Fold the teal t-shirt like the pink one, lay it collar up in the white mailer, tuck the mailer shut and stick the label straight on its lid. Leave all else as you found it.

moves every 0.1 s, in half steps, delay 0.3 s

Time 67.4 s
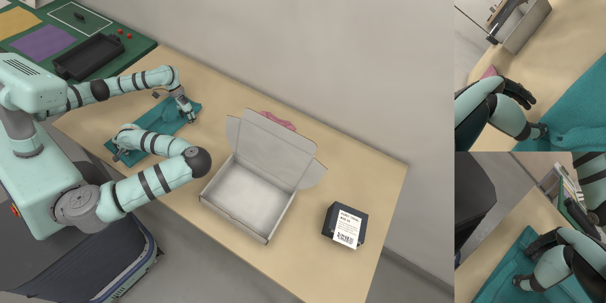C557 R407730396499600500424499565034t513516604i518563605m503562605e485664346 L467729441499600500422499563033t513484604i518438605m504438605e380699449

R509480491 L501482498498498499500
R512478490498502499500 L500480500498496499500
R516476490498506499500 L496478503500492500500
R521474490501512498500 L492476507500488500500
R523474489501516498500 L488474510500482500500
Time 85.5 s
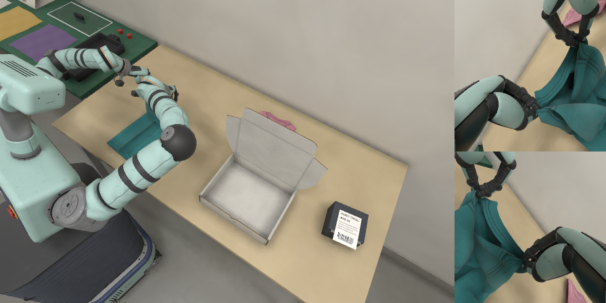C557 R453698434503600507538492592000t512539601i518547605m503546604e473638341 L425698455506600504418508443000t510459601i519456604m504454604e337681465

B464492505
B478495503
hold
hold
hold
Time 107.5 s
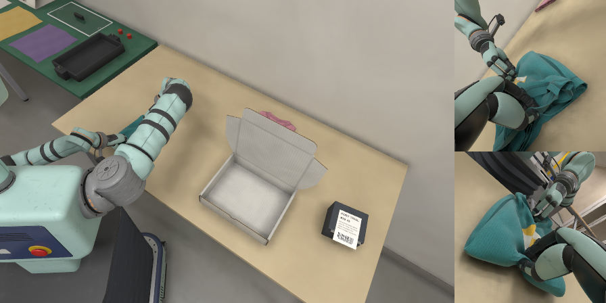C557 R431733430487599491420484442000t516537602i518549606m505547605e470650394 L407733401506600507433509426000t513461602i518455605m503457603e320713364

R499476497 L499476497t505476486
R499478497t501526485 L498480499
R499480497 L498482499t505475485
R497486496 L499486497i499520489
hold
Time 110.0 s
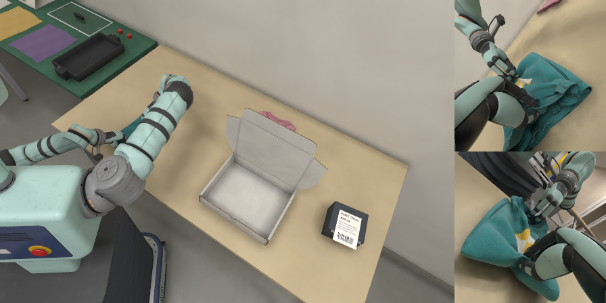C557 R430729430487599491420484442000t516537602i518550606m503544604e470648393 L406729401506600507433509426000t512460602i518455605m502458603e319709368

hold
R499498497
hold
hold
B498502500
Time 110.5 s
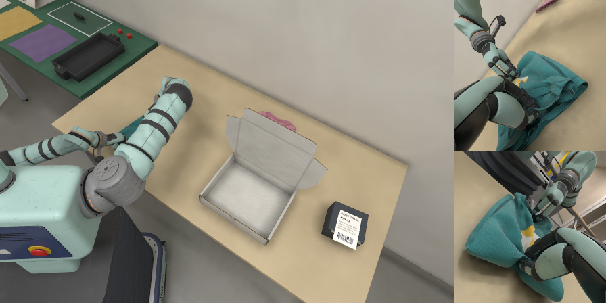C557 R430732430487599491420484442000t516537602i518550606m503544603e470650394 L406731401506600507433509426000t512460602i518455605m502458603e318710367

B490509500
L497496496 B478519500
R492490489 B470526499
B468528499
B472525500
B481516500
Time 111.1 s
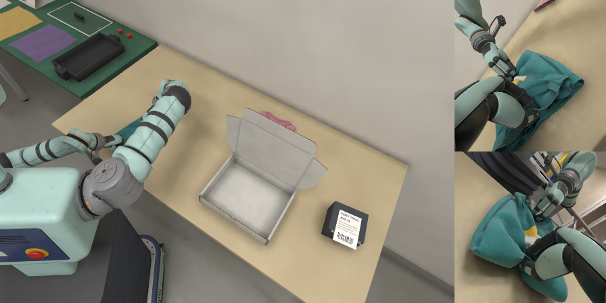C557 R427733426487599490420484442000t516537602i518550606m503544603e466650389 L403732397505600506433508426000t512460602i518455605m502458603e314710362

hold
hold
hold
hold
hold
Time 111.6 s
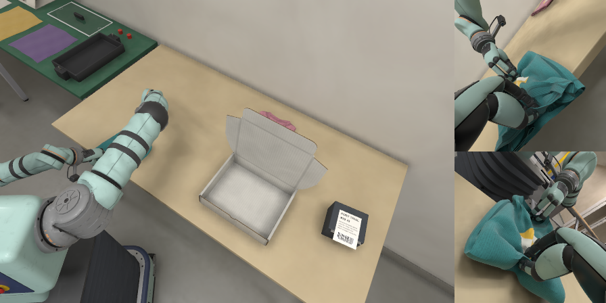C557 R416731411488599491420485442000t516537602i518550606m503544603e456651376 L392731382506600507433510426000t512460602i518455605m502458603e304710350

hold
hold
hold
hold
hold
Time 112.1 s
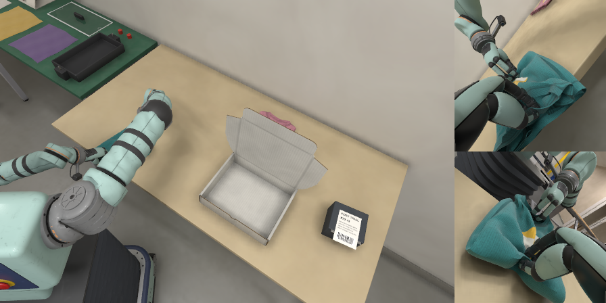C557 R417732412487599491420485442000t516537602i518550606m503544603e456650376 L393731383506600507433509426000t512460602i518455605m502458603e304710350

hold
R495496493 L495496493
R492498489 L493498492
R490500488 L490498488
R488500488 L488496488
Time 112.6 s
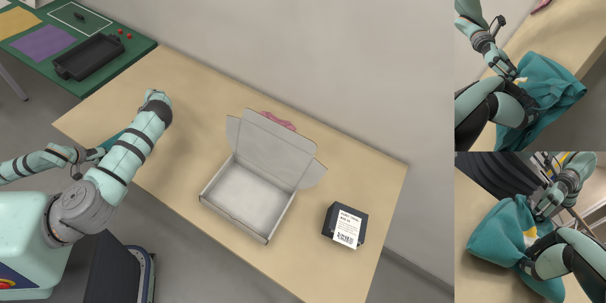C557 R417732413487599491420484442000t516537602i518550606m503544603e456650376 L393732383506600507433509426000t512460602i518455605m502458603e304710350

R490498488 L490496488
R492498489 L492496489t505476486
R495498493 L490496488t503483491i498515493m502504498
L488494488t501498499i499505498m501499501
L487494489t500510502i499495500m501493501
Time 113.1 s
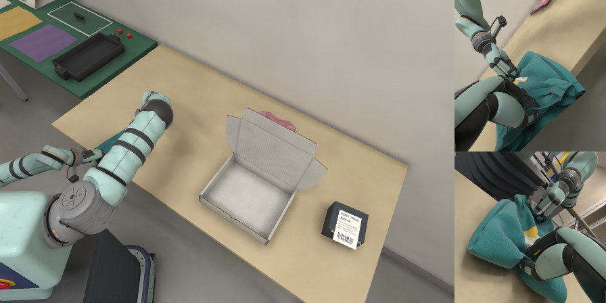C557 R415733410487599491420485442000t516537602i518550606m503544603e457649376 L391731381506600507433509426000t512460602i518455605m502458603e302711348

L487494491t500510503i498496501m500495502
L487494489502502496500t500516503i498491501m501490501
L489494490506504492500t500508502i499495501m500496501
L488496492507504490500t500508500i500493500m500494500
L488496492508504488500t500500499i500499500m500499500
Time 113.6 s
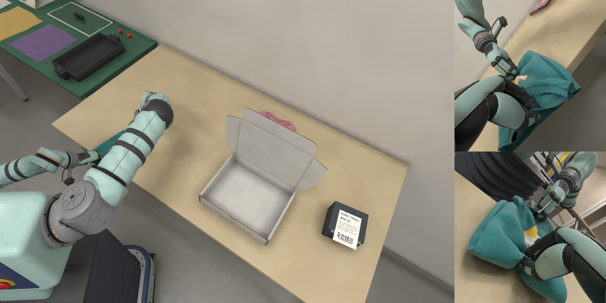C557 R414733410487599491420484442000t516537602i518550606m503544603e457649376 L388731378506600507433509426001t512466603i518453605m503452605e300712347

L488496492511506487500t500505500i500495500m500495500
L490498493511506487500t500501500i500499500m500499500
L490498493512506486500t500506500i500494500m500494500
L489498495511506483500t500501500i500499500m500499500
L491498496511506483500t500506500i500494500m500494500
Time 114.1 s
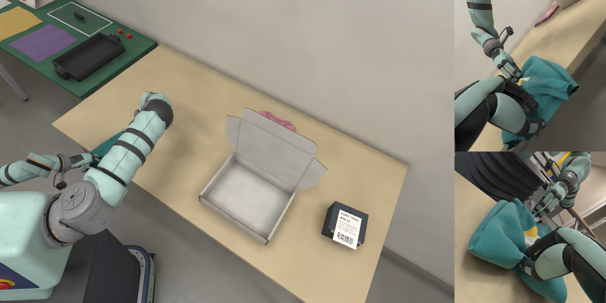C557 R414733410487599491420484442000t516537602i518550606m503544603e457649376 L385730377516598514431521430017t512476604i518446606m503446606e292713343

L493498496512508484500t500501500i500499500m500499500
L493498496513508482500t500506500i500494500m500494500
L493500496513508482500t500501500i500499500m500499500
L494500495514508480500t500506500i500494500m500494500
L495500497514506480500t501501500i500500499m500499500
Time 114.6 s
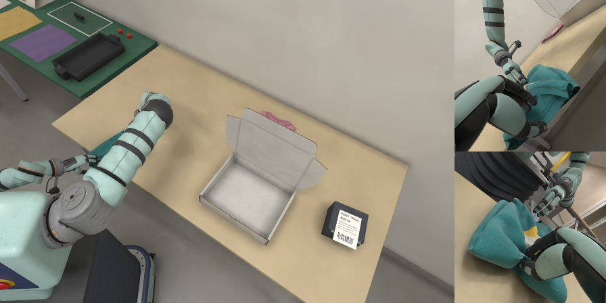C557 R414733410487599491420484442000t516537602i518550606m503544603e457649376 L384730376531592523432538438029t512481605i518440606m503440606e283714337

L495500497513506482500t501506500i500494500m500494500
L495500497513508482500t500501500i500499500m500499500
L496500498514508480500t500506500i500494500m500494500
L497502501514508480500t500502500i500499500m500499500
L498502499513508482500t500507500i500494500m500494500
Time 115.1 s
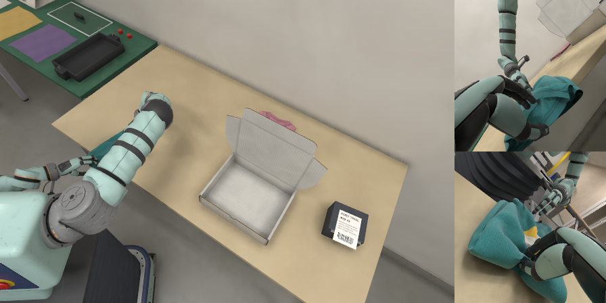C557 R414733410487599491420484442000t516537602i518550606m503544603e457649376 L383730376548582531436557449037t513485605i518436605m503435606e276715329

L498500499513506482500t500502500i500499500m500499500
L500500500513506482500t500507500i500493500m500494500
L502500501512508484500t500503500i500497500m500497500
L502502501512506484500t500508500i500492500m500492500
L502504501512506486500
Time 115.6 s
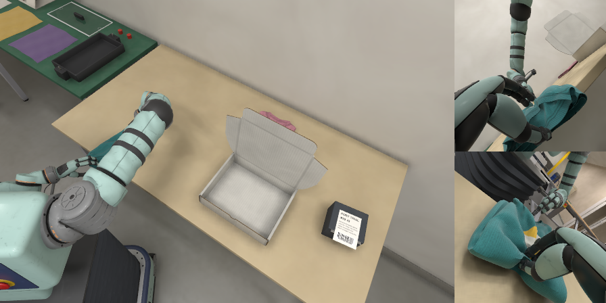C557 R414733410487599491420485442000t516537602i518550606m503544603e457649376 L382730376564567537444574462050t513492605i518429606m503429606e275718320

L501502503511506487500
L503502504509506487500
L504504504509504487500
L506504505507504490500
L509502504505502494500
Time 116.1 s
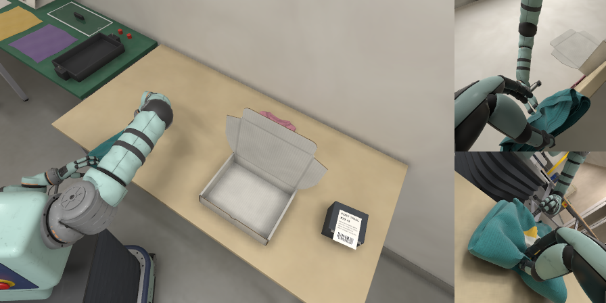C557 R414733410487599491420485442000t516537602i518550606m503544603e457649376 L383731377575553539454585474065t513500605i518421606m503421606e278721316

L510500507504500496500
L513500511
L514498512
L514498512
L516496512
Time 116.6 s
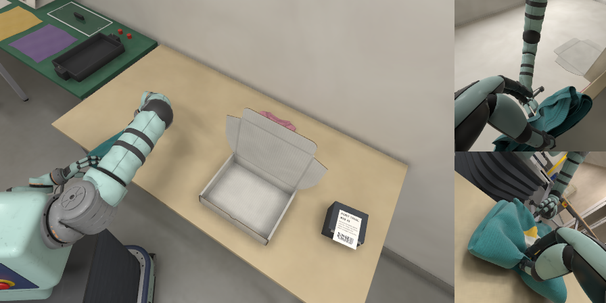C557 R414733410487599491420485442000t516537602i518550606m503544603e457649376 L385732379580544540460590481067t512500605i518421606m503421606e284724315

L518492513
L518494513
L512494508
hold
hold
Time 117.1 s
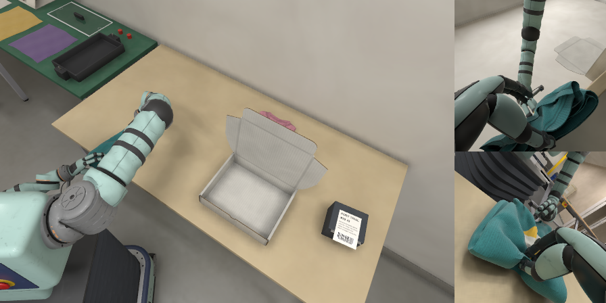C557 R414733410487599491420485442000t516537602i518550606m503544603e457649376 L390732383581544540461590481067t512500605i518421606m503421606e288724319

hold
L489496490502500496500t500504500i500496500m500496500
L481496484503500495500t500507500i500493500m500493500
L479496483504500493500
L478498480504502493500
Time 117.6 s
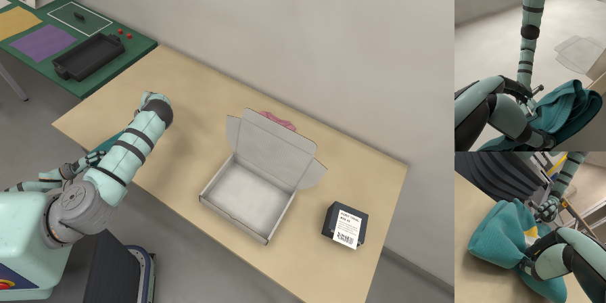C557 R414733410487599491420485442000t516537602i518550606m503544603e457649376 L392732384581543540461590481067t512501605i518421606m503421606e290724320

L480500481504502493500
L481502484504500493500
L482506487504500493500e504506475
L482510487504500493500e505506476
L487512487504500493500e504506482
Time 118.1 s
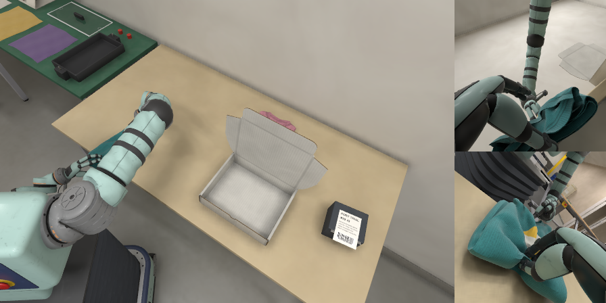C557 R414733410487599491420484442000t516537602i518550606m503544603e457649376 L386732379584537541467593484080t512507604i518414605m503414606e287725314

L489512490504500493500e505504489
L492512494504500493500
L496512496504500493500
L499510497504500493500
L500510500503500495500
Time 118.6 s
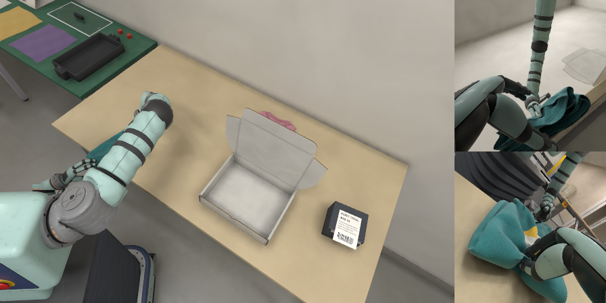C557 R414733410487599491420485442000t516537602i518550606m503544603e457649376 L382735377586530542473595487080t512507604i518414605m503414606e287726309

L504508502503500495500
L506506505504500493500
L508504506
L512504508501500498500
L513502509501500498500
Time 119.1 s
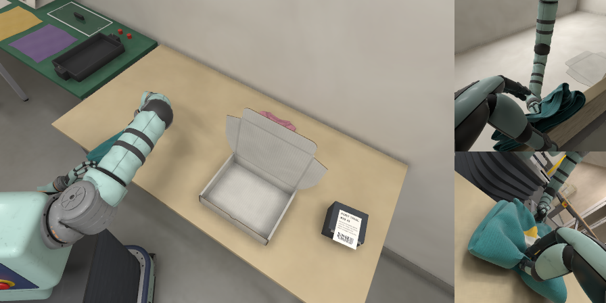C557 R414733410487599491420485442000t516537602i518550606m503544603e457649376 L383738377588523542479597490080t512507604i518414605m503414606e291727308

L513498511
L513498511
L513496509
L513494509
L511492510
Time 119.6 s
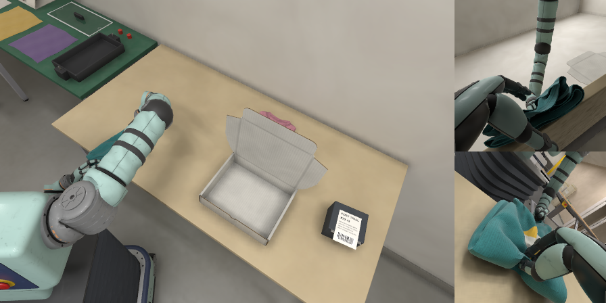C557 R414733410487599491420485442000t516537602i518550606m503544603e457649376 L386739380588520543482598491080t512507604i518414605m503414606e296728312

L512492508
L510492507
L508494506
L506492505
L502488501
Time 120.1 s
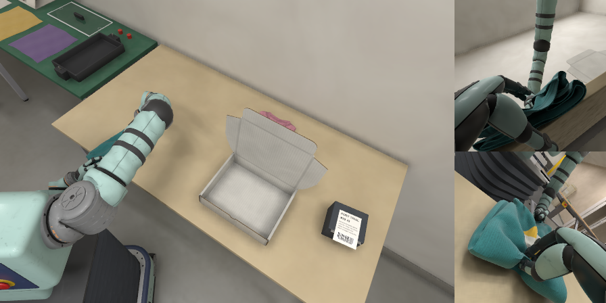C557 R414733410487599491420485442000t516537602i518550606m503544603e457649376 L390739383588520543482598491080t512507604i518414605m503414606e299728315

L499484497
L499482497
L499482497
L498480499
L498478499
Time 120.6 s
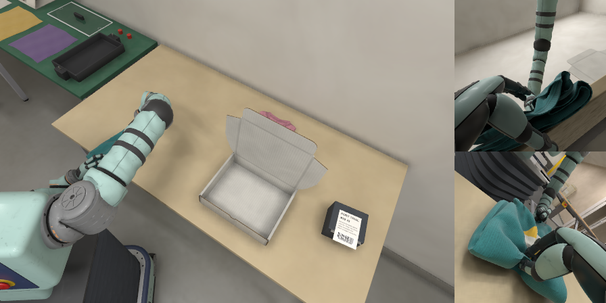C557 R414733410487599491420484442000t516537602i518550606m503544603e457649376 L391736384588521543481598491080t512507604i518414605m503414606e300728316

L499480497
L499480497
L499480497
L499484497
L499490497
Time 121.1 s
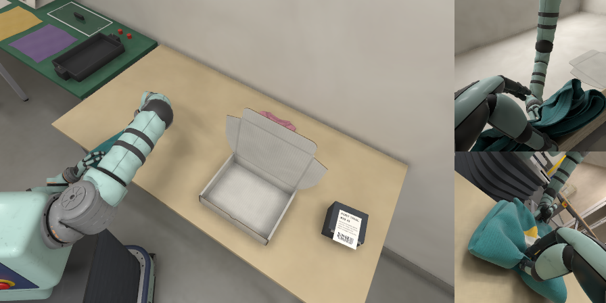C557 R414733410487599491420484442000t516537602i518550606m503544603e457649376 L391732384588521543481598491080t512507604i518414605m503414606e298727315

L498494499
hold
hold
L499498497t500497501i500502500m500502500
L497500496t500494502m501500500
L497500496t501483502i500508502m500504500
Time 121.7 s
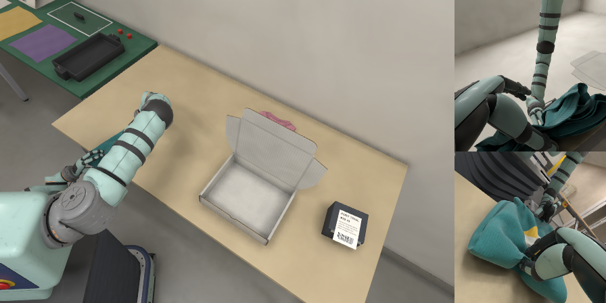C557 R414733410487599491420484442000t516537602i518550606m503544603e457649376 L391729384588521543481598491080t512507604i518414605m503414606e297727315

L497500496t500496500i500503500
L497500496i500503500
L497500496t500504499i500503499m500504500
L497500496t500500499i500501499m500504499
L497500496t500498499i500502499m500504499
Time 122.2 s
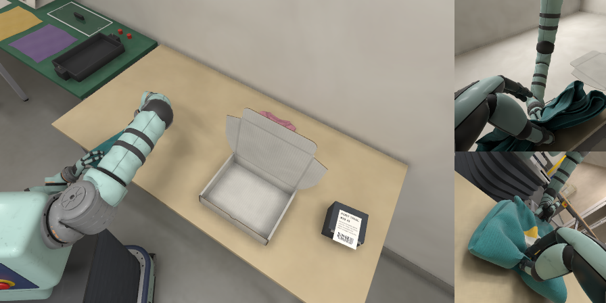C557 R414733410487599491420484442000t516537602i518550606m503544603e457649376 L391730383588521543481598491065t513497606i518421607m503418606e297727315

L499500497t500497500i500503500m500505500
L499500497t500496500i500505500m500505500
L497500496t500495500i500505500m500505500
L496500498i500504500m500505500
L498500499t500496500i500505500m500505500
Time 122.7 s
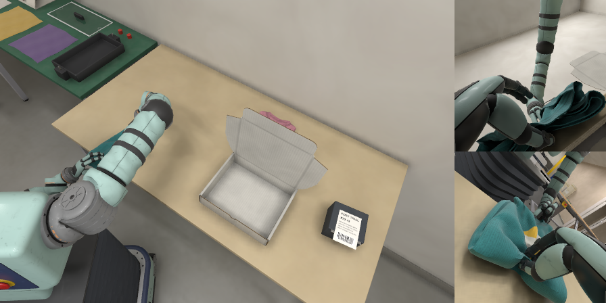C557 R414733410487599491420484442000t516537602i518550606m503544603e457649376 L390731383588521543482598491061t513498605i518424605m503424605e297727314

L499500497t500496500i500505500m500505500
L499500497t500496500i500505500m500505500
L497500496t500494500i500505500m500505500
L496500498t500496500i500505500m500505500
L498502499t500494500i500505500m500505500
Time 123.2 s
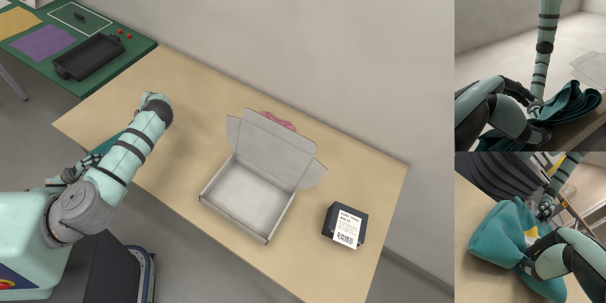C557 R414733410487599491420484442000t516537602i518550606m503544603e457649376 L390731383588521543481598491047t513492605i518432605m503431605e297728314

Li500505500m500505500
L499500497t500494500i500505500m500505500
Li500505500m500505500
L498500499t500496500i500505500m500505500
L498500499t500496500i500505500m500505500
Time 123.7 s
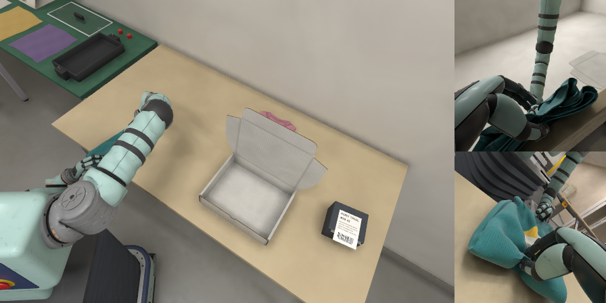C557 R414733410487599491420484442000t516537602i518550606m503544603e457649376 L390732383588521543481598491033t513485605i518439605m503439605e297728314

L498500499t500495500i500505500m500505500
L498500499t500495500i500505500m500505500
L498500499t500495500i500506500m500505500
L499500497t500495500m500504500
L501500498t500495500m500503500
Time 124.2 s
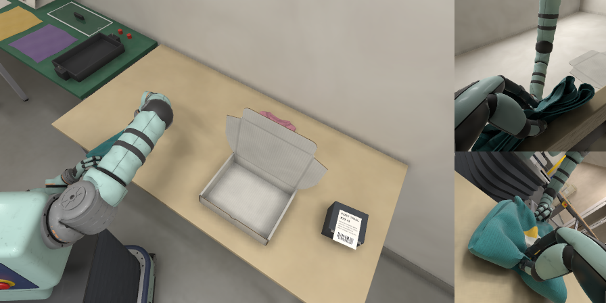C557 R414733410487599491420484442000t516537602i518550606m503544603e457649376 L390733383588521543481598491020t513479605i518446605m503446605e297728314

L500500500t499494500
L498498499t500489496i500508497m500504498
Lt502479492i499515494m500508497
Lt503475488i499518492m501510496
Lt504473486i498520491m501509496
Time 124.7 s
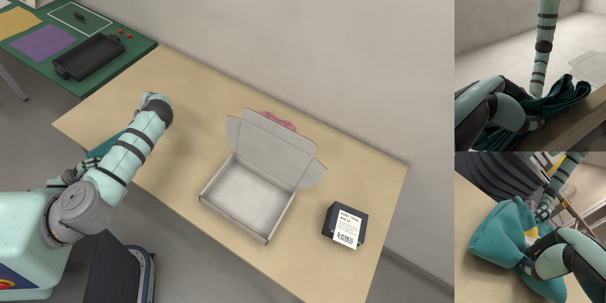C557 R414733410487599491420484442000t516537602i518550606m503544603e457649376 L390734383588521543482598491007t513472605i518452605m503451605e298728315

Lt504472485i499520490m501508496
Li499521489m500509495
Lt504471484
Lt504470484i498521489
L500496500
R499494497 L500492500499500502500
R499490497 L499488497497500505500i498522489m500510496
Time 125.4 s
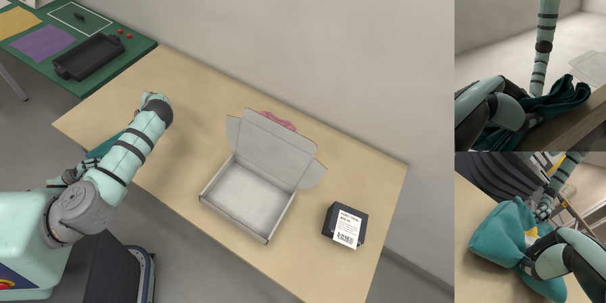C557 R414733410487599491420484442000t516537602i518550606m503544603e457649376 L390734383588521543481598491000t513468604i518455605m504456604e298728314

R499486497 L499486497496500507500
R499484497 L499482497497500505500i498522488m500510495
R499482497 L499478497497500505500t504469483i498523488
R499478497 L499476497496500507500m501510494
R498476499 L500474500496500507500
